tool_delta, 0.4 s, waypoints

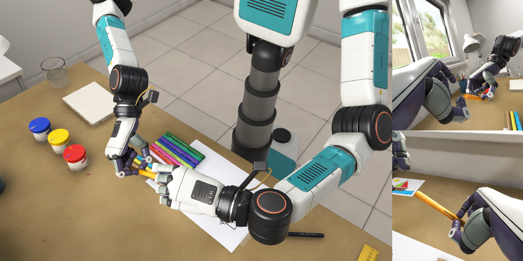R -126 622 450, 47 81 -36, -66 4 -75, 0, tips 19 38 104, 19 56 104, 7 33 70, -8 28 64, -17 31 56. L -55 545 385, -56 64 53, 76 65 2, 16, tips 17 -23 104, 17 -72 105, 6 -36 85, -9 -31 78, -18 -32 70. Camera 739, 0 72 69, 100 -1 0

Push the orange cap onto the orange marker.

R476508520497471500500t502519483i503485490m500500500r500500499l500500501 L492523455501500501518t498512508i498487508m500500501r500500500l501500499
